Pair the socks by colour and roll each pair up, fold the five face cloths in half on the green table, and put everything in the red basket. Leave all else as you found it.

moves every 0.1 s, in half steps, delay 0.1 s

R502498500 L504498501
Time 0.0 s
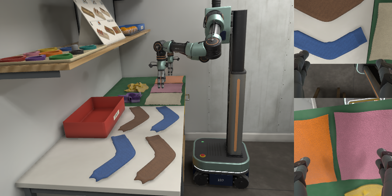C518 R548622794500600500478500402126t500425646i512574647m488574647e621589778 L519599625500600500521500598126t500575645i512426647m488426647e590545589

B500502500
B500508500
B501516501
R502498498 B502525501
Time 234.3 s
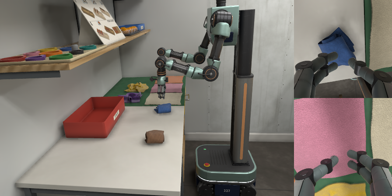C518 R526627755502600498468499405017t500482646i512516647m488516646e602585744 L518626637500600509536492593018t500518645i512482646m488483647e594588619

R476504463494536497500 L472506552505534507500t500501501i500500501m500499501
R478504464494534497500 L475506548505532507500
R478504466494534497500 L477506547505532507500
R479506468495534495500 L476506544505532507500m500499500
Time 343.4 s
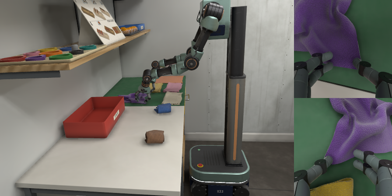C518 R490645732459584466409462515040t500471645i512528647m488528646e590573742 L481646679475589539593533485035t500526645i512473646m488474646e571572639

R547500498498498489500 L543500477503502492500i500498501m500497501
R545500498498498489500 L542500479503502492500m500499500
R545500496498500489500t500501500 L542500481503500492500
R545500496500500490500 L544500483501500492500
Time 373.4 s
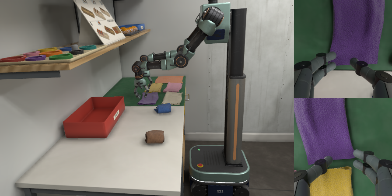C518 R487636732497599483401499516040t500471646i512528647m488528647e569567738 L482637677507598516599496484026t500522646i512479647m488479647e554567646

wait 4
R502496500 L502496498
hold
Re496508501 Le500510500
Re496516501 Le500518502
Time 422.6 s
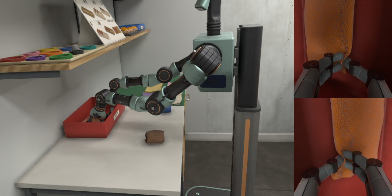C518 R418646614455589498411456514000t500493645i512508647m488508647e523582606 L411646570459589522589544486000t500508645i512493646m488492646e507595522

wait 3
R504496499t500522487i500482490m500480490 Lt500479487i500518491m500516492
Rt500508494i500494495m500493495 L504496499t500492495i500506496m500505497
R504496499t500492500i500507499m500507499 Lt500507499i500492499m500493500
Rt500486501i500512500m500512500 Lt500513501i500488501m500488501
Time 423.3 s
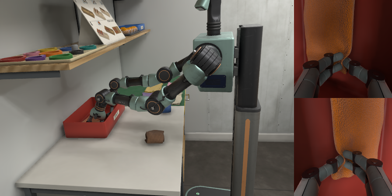C518 R418646614456590498411456514000t500493645i512508647m488508647e523582606 L411646570459589522589544486000t500508645i512492646m488492646e507595523

Rt500485502i500513501m500513501 Lt500514501i500487501m500488501
Rt500490501i500509501m500508501 Lt500509501i500492501m500492501
Ri500503501m500503500 Li500497500m500497500
Lt500503501
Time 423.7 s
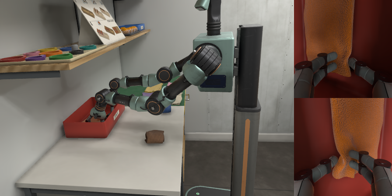C518 R418645614456590498411456514022t500481645i512520647m488520647e523582606 L411646570459589522589544486022t500520645i512480647m488480646e508595523

R504498499t500496501i500499500 L500498498t500503501m500501500
R504492499 L501492496
R506484499500502500500 L499484492t500503501
R508466501500504498500 L500468488498504500500
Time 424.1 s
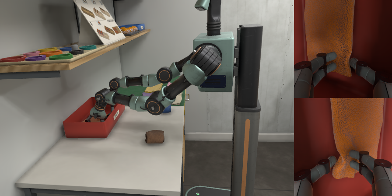C518 R418645614456590498411456514025t500478645i512520647m488520647e523582606 L411645569460589522589544486025t500522645i512480646m488480646e507595522

R512450500500506498500t500501500 L499452484498504498500t500499500
R514434499501504496500t500502500 L500436486497504495500
R519430497499504492500 L506428489495502493500
R521428498498502487500 L513426494494500489500
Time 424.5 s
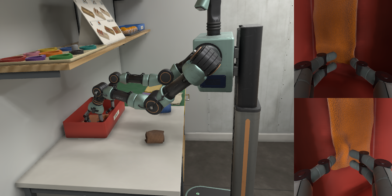C518 R420634614458591499410459517025t500478646i512520647m488520647e525585605 L411634566462590521589541483025t500522646i512480646m488480646e506594522

R525430498499502486500 L521430496494500487500
R525436496499500486500 L525436496494500487500
R523446496500500488500 L525448496494500489500
R517462495499500492500 L519462497495498493500
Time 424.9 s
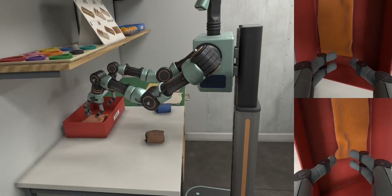C518 R425621614467594499407468518024t500479646i512520647m488520647e523581604 L415621565471594517593532481024t500522645i512480646m488480646e503590524

R511476498 L513476498499498496500
R506488499500500498500 L508488499
R504496499
hold
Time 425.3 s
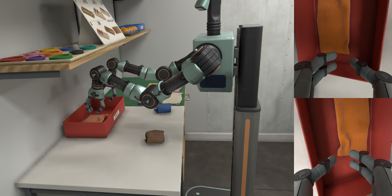C518 R427617613470595499406471518024t500479646i512520647m488520647e522580604 L417617565473595516594530482024t500522645i512480646m488480646e502588525

hold
hold
B500496501
B500489502
B500481503
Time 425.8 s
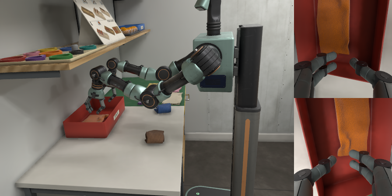C518 R427617613470595499406471518024t500479646i512520647m488520647e522580604 L417617565473595516594530482024t500522645i512480646m488480646e502588525

B500473504
B499466505
B499459506
B499453507
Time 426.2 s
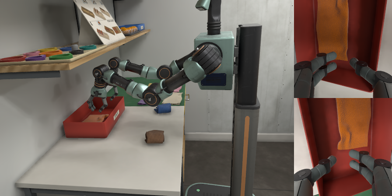C518 R429617621470595499406471517024t500479646i512520647m488520647e524580613 L420617573473595516594530483024t500522645i512480646m488480646e506588535

B500448507
B500441508
B500436510
B500434510
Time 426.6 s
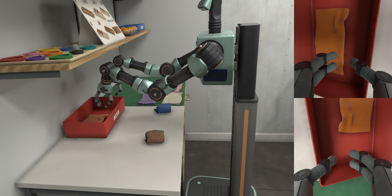C518 R434617638470595498406471515024t500479646i512520647m488520647e529579633 L426617590473595516594530485024t500522645i512480646m488480646e512588554

B500429510
B499428511
B499426511
B500426511
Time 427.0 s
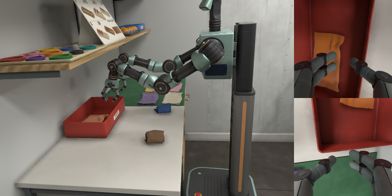C518 R439617659470595497405471513024t500479646i512520647m488520647e535579658 L432617610472595515595530488024t500522645i512480646m488480646e521588579

B500427511
B500428511
B500430510
B500435510
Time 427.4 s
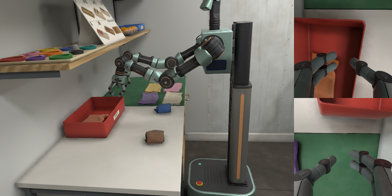C518 R445617684470595496405471509024t500479646i512520647m488520647e540579686 L440617635472595514595530491024t500522645i512480646m488480646e529588606

B499437510
B499443509
B499447507
B500452507
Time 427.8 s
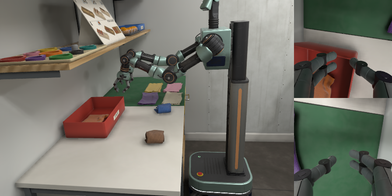C518 R449617708470595495405471506024t500479646i512520647m488520647e544580710 L446617659471595512595530494024t500522645i512480646m488480646e535588630

B500460506
B500466505
B500474504
B500482503
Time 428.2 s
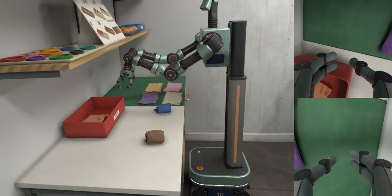C518 R451617723470595494405471505024t500479646i512520647m488520647e547579726 L449617674471595512595530495024t500522645i512480646m488480646e538588646

B500489502
hold
hold
hold
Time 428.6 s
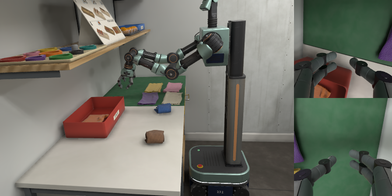C518 R452617727470595494405471504024t500479646i512520647m488520647e547580731 L450617678471595512595530496024t500522645i512480646m488480646e539588651

hold
hold
hold
hold
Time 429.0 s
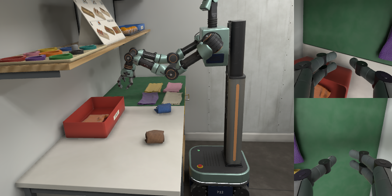C518 R452617726470595495404471504024t500479646i512520647m488520647e547580731 L450617677471595512595530496024t500522645i512480646m488480646e539588651

hold
R510504500500500498500 L508504499498502498500
R520512502499500494500 L516512501499502494500
R536524502500500488500 L530524503496506487500
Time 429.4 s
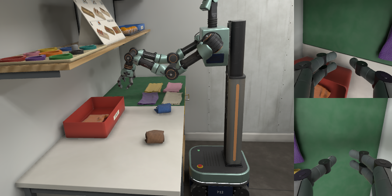C518 R452617727471596495404471504024t500479646i512520647m488520647e547580731 L450617678472595512596529495024t500522645i512480646m488480646e540588651

R548534504501498482500 L542534503495508483500
R556540504500498478500 L548540504496510479500
R556540506500498478500 L548540504496508479500
R558542506500500478500 L548542504494510479500
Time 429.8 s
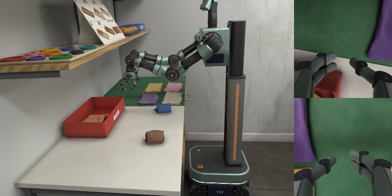C518 R461624727482598494402482503024t500479646i512520647m488520647e550584731 L458624678483598510598518490024t500522645i512480646m488480646e541590651

R556542506500500478500 L548542504494510479500
R556542506500498478500 L546540504494508479500
R554540506502498480500 L546540506494508479500
R550538505502500480500 L544538504495508481500
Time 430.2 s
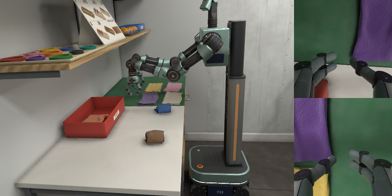C518 R473633728498600494400499502024t500479646i512520647m488520647e553589731 L468633679499600506599502483024t500522645i512480646m488480646e543591652

R542530503501500484500 L536530502497508485500
R532522504500500488500 L526522501498506489500
R522514502499500492500 L516512501497502493500
L510504500499500496500
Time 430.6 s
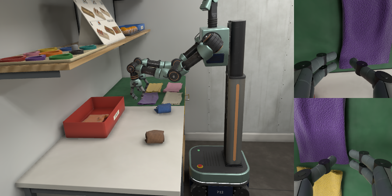C518 R482641729510599495401510502024t500479646i512520647m488520647e555592731 L475641680511599503597490478024t500522645i512480646m488480646e544592653

hold
hold
L502498500
hold
R502502500500496500500 L502502500500502500500
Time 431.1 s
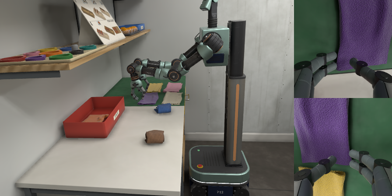C518 R483641729512599494401512502024t500479646i512520647m488520647e556593732 L476641680513599502597488478024t500522645i512480646m488480646e544592653

R502506500500494500500 L502506498
R502512500500492500500 L502512498500504500500
R500514502500492500500 L504516499500504500500
R500512502500494500500 L504512499500504500500
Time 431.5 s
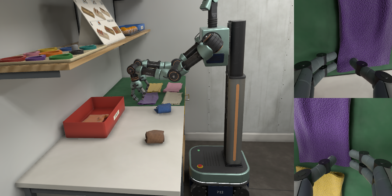C518 R483644730513599495401512498024t500479646i512520647m488520647e555592732 L476644680513599502596488476024t500522645i512480646m488480646e544592653

R500506500500496502500 L502506498
hold
L502498498
hold
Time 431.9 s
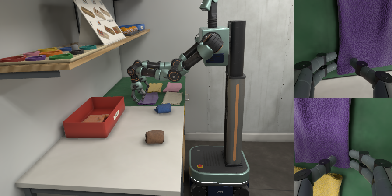C518 R483645730512599495401512495024t500479646i512520647m488520647e555592732 L476645680513599502596487474024t500522645i512480646m488480646e544592653

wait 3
R504502501 L502502498
R504510501 L504508499
R504514501 L504514501
R504516499 L504518501
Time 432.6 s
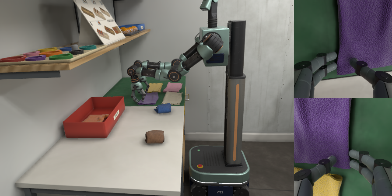C518 R483646730512599495401512495025t500479646i512520647m488521647e556593732 L476646680513599502596488475024t500522645i512480646m488480646e544592653

R504514499 L502514498
L504510499
Lt500499500m500499501
R502506498500500498500m500500501 L504508499
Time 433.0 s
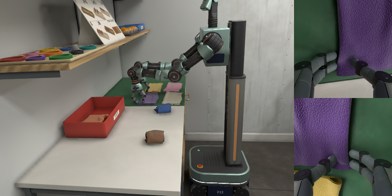C518 R483648730511599495401511495024t500479646i512520647m488520646e556593732 L476648680513599502596488474024t500522646i512480646m488481646e544592653

hold
Rm500500501
Lt500498500m500498502
hold
Rt500501500
Rt500505500i500495500m500496501 L504508499t500494500i500505500m500504501
hold
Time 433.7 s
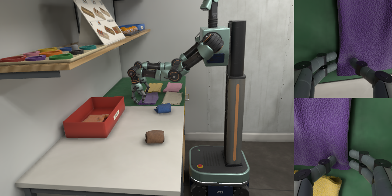C518 R483648730512599496401511495024t500478646i512520647m488520646e555592732 L476648680513599502596488474024t500522646i512480646m488481646e544592653

Rt500506500i500495500m500495500 L504506499t500494499m500504500
Rt500507500i500494500m500494500 Lt500499499i500505500m500505500
R506506499t500504499m500494499 Li500505500m500506500
Rt500502499i500494500m500494500 Li500505500
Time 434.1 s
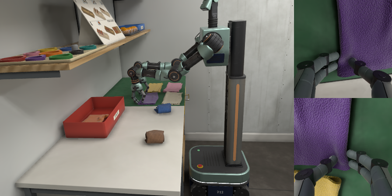C518 R482648730511599496401511495018t500481647i512514647m488518647e555592732 L476648680513599502596488474018t500519646i512485646m488482647e544592653

Ri500494500m500494500 L507506497i500505500m500506500
Ri500494499m500494499 L507506497i500505500m500507499
R504504501i500494499m500493499 Li500505500m500507499
Ri500494499m500493499 Li500506500m500507499
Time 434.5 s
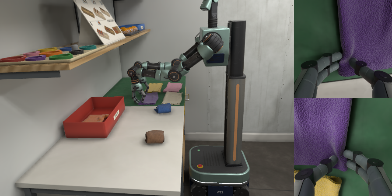C518 R483648730512599496401512495013t500481646i512508647m488514647e555592732 L476648680512599502596489474015t500520646i512490647m488485647e544592653

Ri500494500 Li500506500m500506500
R504504499i500494500m500494500 Li500507499m500507499
Ri500494499m500494500 Lt500499500i500507499m500507499
Rm500494499 Lm500508499
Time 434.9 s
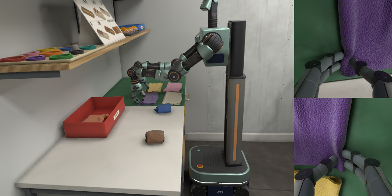C518 R483648730512599495401512495009t500482646i512506648m488509647e555592732 L476648680513599502596488474013t500521646i512493648m488488648e544592653

Rm500493499 Li500503499m500507499
Rt500507497i500492496m500494497 L509508497m500508499
Rt500517493i500485492m500487493 L509508497i500504498m500504498
Rt500526487i500478488m500480489 Lt500488496i500512495m500511495
Rt500527486i500478487m500480489 Lt500479491i500519490m500518491
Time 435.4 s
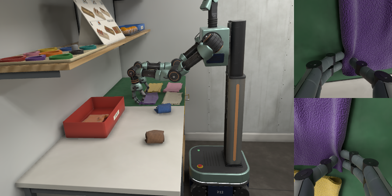C518 R483648730512599495401512495005t500482646i512503648m488505647e555593732 L476648680512599502596489474011t500521646i512494648m488491648e544592653

R502504500t500525487i500479488m500483490 L507506497t500472486i500524486m500522488
R502506500 Lt500475488i500524487m500516492
hold
Rm500484491 L503506496
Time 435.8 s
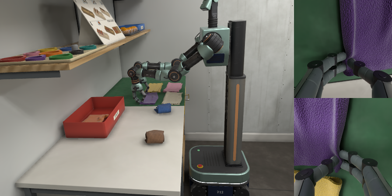C518 R483648730512599495401512495000t500484644i512500646m488501645e555592732 L477648680513599502596488474000t500516644i512499646m488499644e544592653

L503508496
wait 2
R502500500 L503500496500500502500
R502490500500500502500 L503490496
R502474500501500504500 L503474496501500504500
R500456500501500508500 L500456498503500507500
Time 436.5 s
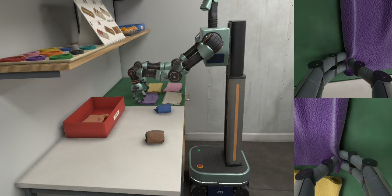C518 R483648730512599495401512495000t500485644i512500646m488501645e556593732 L477648680512599502596488475000t500516644i512499646m488499645e545593653

R496440501500502512500t500524488 L496442499502500511500
R491434503500502514500 L490432500503500515500
R483436503501502518500 L482434501505500519500
R475440504500502520500 L473440501505498519500
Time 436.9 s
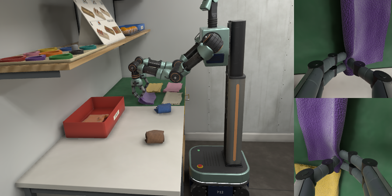C518 R481637730504600495400504496000t500485644i512500646m488501645e557594731 L475637680505600504597496475000t500516644i512499646m488499645e547594654

R467444504500504522500 L467444502504498521500
R463446504500504522500 L463446502504498521500m500515491
R463450504500504524500 L461450503506498523500
R460450505501504529500 L459452503507498528500
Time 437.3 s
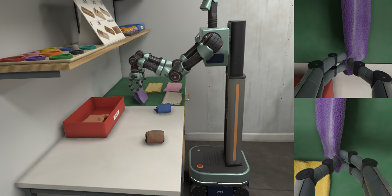C518 R474625731488599495401488499000t500486644i512501646m488501645e556593730 L468625681490599508596512476000t500516644i512499647m488499645e546593655

R459454505501504529500 L457456502507498528500
R455456504501504529500 L453456504507498528500
R452460506499504528500 L450458505507498528500
R450460505499504528500 L448460505507498528500
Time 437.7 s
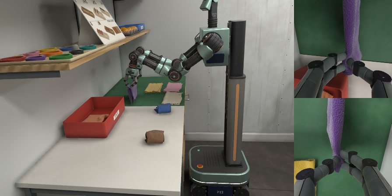C518 R464615732469595496405469502000t500486644i512501647m488501645e555592730 L457616682471595513593531479000t500515644i512498647m488499645e545592655

R450460505501504529500 L448460505507498528500
R453462504501504529500 L453462504507498528500
R453460504501504529500 L453460504507498528500
R452460506499504528500 L451460503507498528500
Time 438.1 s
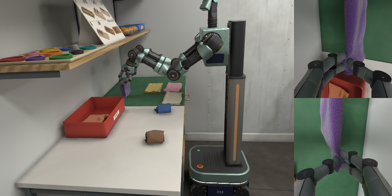C518 R453607733450587498413450504000t500486644i512501647m488501645e554591730 L446607683453587517585550482000t500515644i512498647m488499645e543590654

R450462505499504528500 L448460505507498528500
R450464505501504529500 L448464505507498528500
R450464505501504529500 L448464505505498527500
R452462506499504528500 L450464505505498527500
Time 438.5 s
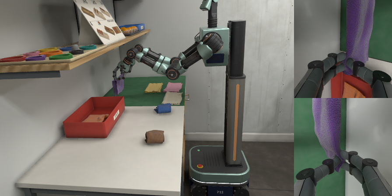C518 R441599734434575499425434507000t500487644i512501647m488501645e553589731 L434599684437575520574566486000t500515644i512498647m488498645e541588653

R459470505500504524500 L459468505506498523500
R467476504501504518500 L467476502505500519500
R479482502500502512500 L478482500504500513500
R490488500501500508500 L490488500503500507500
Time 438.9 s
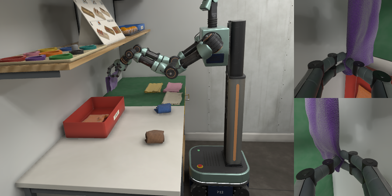C518 R431593735422563502437422509000t500487644i512501647m488501645e551586732 L424593685425563522562578490000t500514643i512498647m488498645e539586652

L498494502501500504500
R502496500
hold
hold
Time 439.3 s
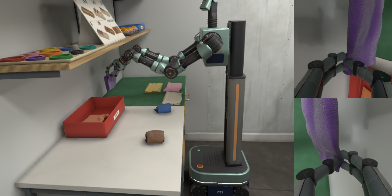C518 R430592735420560502440420509000t500487644i512501647m488501645e551586732 L422592686423560523559580490000t500514643i512498647m488498645e539586652

hold
hold
hold
hold
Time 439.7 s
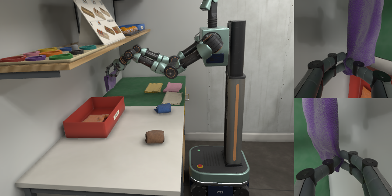C518 R430592735420560502440420509000t500487644i512501647m488501645e551586732 L422592686423560523559580490000t500514643i512498647m488498645e539586652

hold
hold
L502496498
hold
